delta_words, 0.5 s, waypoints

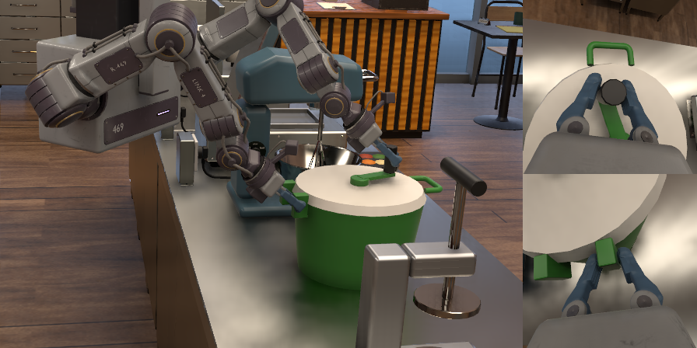R 98 606 1666, 74 64 22, 28 0 -96, 19. L 309 538 1791, 74 67 2, 3 -1 -100, 22. Base. Camera 779, 2 31 95, 100 -5 0

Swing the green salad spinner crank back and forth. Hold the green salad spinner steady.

R right 0 tipaway 0 close 19 L left 40 away 35 tipaway 1 ccw 37 close 22 B500500500
